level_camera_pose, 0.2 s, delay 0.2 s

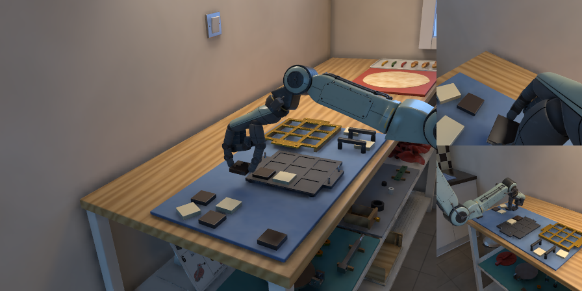R 17 475 987, -20 96 -22, -84 -5 54, 27, tips 20 24 148, 20 87 150, 8 53 78, -13 50 70. Camera 559, -4 39 92, 100 9 0
R504619497480596478416495554027t500500500i500500500m500500500r500500500

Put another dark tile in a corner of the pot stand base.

R529617492480597487417490555011t501506499i501494499
